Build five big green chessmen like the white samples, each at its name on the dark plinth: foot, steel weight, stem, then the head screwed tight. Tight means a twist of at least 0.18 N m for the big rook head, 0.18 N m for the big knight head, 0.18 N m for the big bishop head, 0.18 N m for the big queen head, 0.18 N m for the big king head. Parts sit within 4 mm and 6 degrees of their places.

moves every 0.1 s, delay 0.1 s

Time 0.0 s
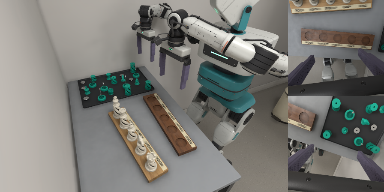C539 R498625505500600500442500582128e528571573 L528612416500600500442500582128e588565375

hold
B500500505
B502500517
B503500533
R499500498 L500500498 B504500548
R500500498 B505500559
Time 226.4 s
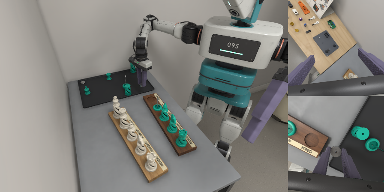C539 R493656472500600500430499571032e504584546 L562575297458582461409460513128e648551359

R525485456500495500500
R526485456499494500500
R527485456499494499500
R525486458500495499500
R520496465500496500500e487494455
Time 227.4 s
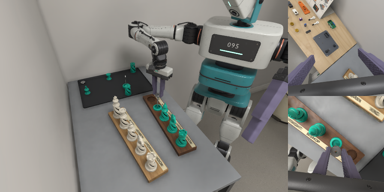C539 R515648436500600500420500560032e484582505 L562575297458582461409460513128e648551359

R500504500
R500508501
R500509501
R500510500
R500517500
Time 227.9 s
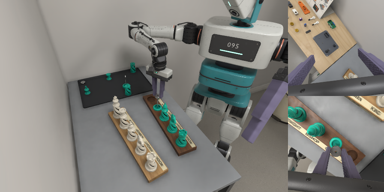C539 R515651437500600500420500560032e484583505 L562575297458582461409460513128e648551359

R500525500
R500530500
R500531500
R500526500
R500519500
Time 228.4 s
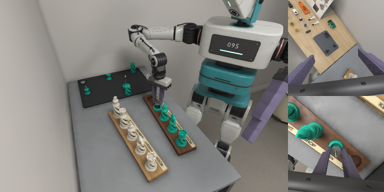C539 R515665437500600500420500560032e484587504 L562575297458582461409460513128e648551359

R500511500
R500503500
hold
hold
R500500500500500500518
hold
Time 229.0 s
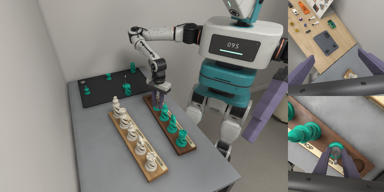C539 R515670437500600500420500560032e484589504 L562575297458582461409460513128e648551359

hold
hold
hold
hold
R500496500
R500481500
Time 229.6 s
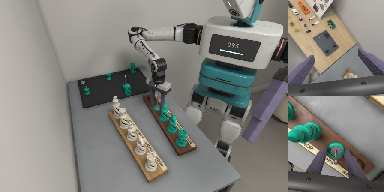C539 R515670437500600500420500560050e484589504 L562575297458582461409460513128e648551359

R499464500
R498457502e500484504
R495458505
R483468516
R471481527501500500500
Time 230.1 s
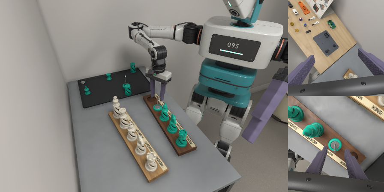C539 R513652437500600499420500560050e484583507 L562575297458582461409460513128e648551359

R463491533
R460498536
R460500537
R460500537
R460500536
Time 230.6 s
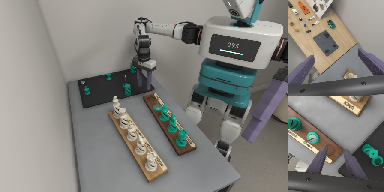C539 R494647455500600500420500560050e492583530 L562575297458582461409460513128e648551359

R460500536
R461502535e514502520
R464506533e511503515
R475515523e507502509
R486522512e503500505
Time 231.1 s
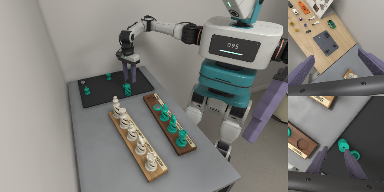C539 R474647472500600500420501560050e501584543 L562575297458582461409460513128e648551359

R494517505e500499501
Re500499501
hold
hold
R500511499
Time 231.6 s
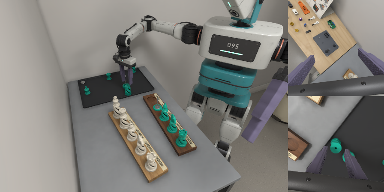C539 R468654477500600500420500560050e502584544 L562575297458582461409460513128e648551359

R500522499
R500523500
R500518500
R500511500
hold
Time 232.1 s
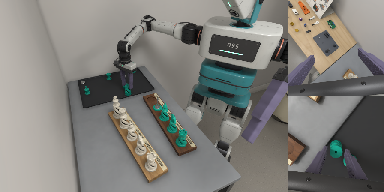C539 R468663477500600500420500560050e501583543 L562575297458582461409460513128e648551359

hold
hold
R500500500500500500460
R500500500500500500460
R500500500500500500460
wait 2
R500500500500500500464
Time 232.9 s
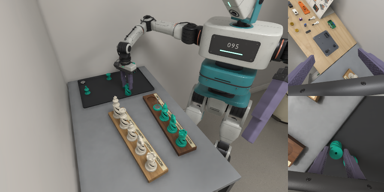C539 R468664477500600500420500560036e501583543 L562575297458582461409460513128e648551359

hold
hold
R503490498
R507473494
R515466486
R526472477
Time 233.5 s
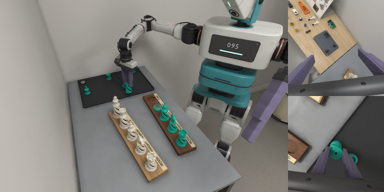C539 R470657475499600500420499560035e502583544 L562575297458582461409460513128e648551359

R533479470
R535481468
R536482468
R535482467
R536482467
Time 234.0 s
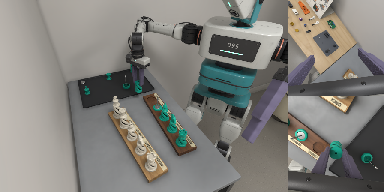C539 R489645459499600500420499560035e495583535 L562575297458582461409460513128e648551359

R536483468e482494465
R536483468e483490462 Le502501499
R536482467
R531489471
R525501478
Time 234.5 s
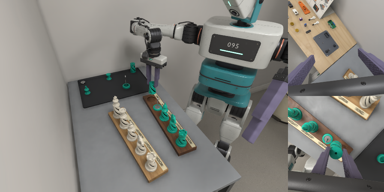C539 R509635441499600500420499560035e486580514 L562575297458582461409460513128e648551359

R516507486
R507505494
hold
hold
hold
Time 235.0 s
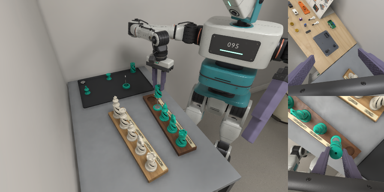C539 R515637437500600500420500560035e484579504 L562575297458582461409460513128e648551359

R499504500
R499508500
R499509500
R500509500
R501516500
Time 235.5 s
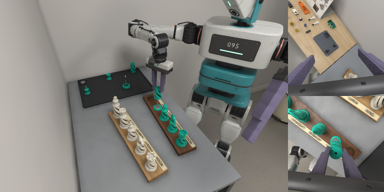C539 R514640437500600500420500560035e484580504 L562575297458582461409460513128e648551359

R500524500
R500529500
R500529500
R500525500
R500519500
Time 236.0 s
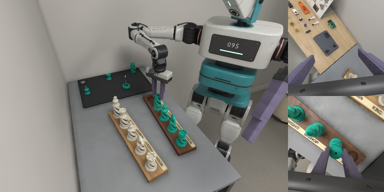C539 R515654437500600501420500560035e484584505 L562575297458582461409460513128e648551359

R500510500
hold
hold
R499501500500500500514
R499501500500500500511
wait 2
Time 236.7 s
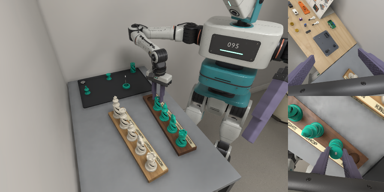C539 R515658437500600500420500560035e484586505 L562575297458582461409460513128e648551359

hold
R500500500
R500496500
R499480501e500490503 Le500501500
R495465504
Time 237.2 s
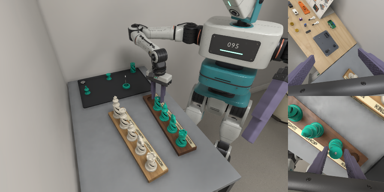C539 R514656437500600500420500560046e484586505 L562575297458582461409460513128e648551359

R484469516
R473482529
R466494537500501500500
R463501539500502500500
R462504540
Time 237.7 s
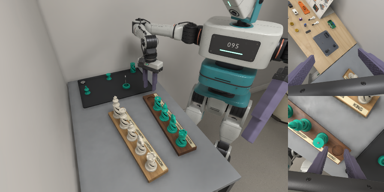C539 R502645450500600499421500561046e488583521 L562575297458582461409460513128e648552359

R462504539501501500500
R462504539
R462504539501501501500
R462504539e519504523 Le500500500
R463504539500501501500
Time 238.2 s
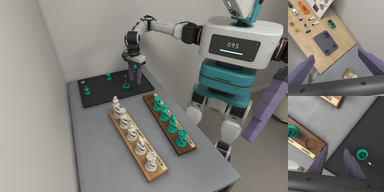C539 R480648471500600500422500562046e500583542 L562575297458582461409460513128e648552359

R462504539500502500500
R462504540
R462504539501501501500
R462504539e506501504
R462503538501501501500e502503501
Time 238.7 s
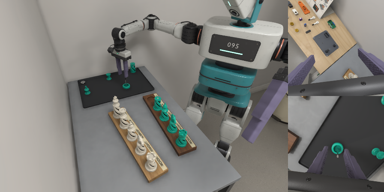C539 R459650493501600500423501564046e507584550 L562575297458582461409460513128e648552359

R462503539e499502499
R462504539500501501500
R462504538500502501500
R463505537
R465508534501501501500
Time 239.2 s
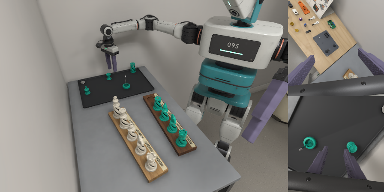C539 R438652514501600499425501566046e506584548 L562575297458582461409460513128e648552359

R474516524
R485523513
R493516505
R498505501
hold
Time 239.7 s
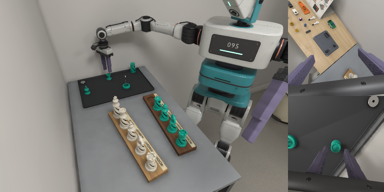C539 R428660524501600500425501566046e500584542 L562575297458582461409460513128e648552359

hold
hold
hold
R500512499
R500523499
R500524500
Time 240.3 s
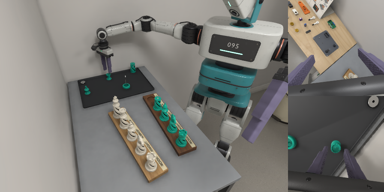C539 R428662524500600500425500566046e500584542 L562575297458582461409460513128e648552359

R500519501
R500510500
R500503500
hold
R500500500
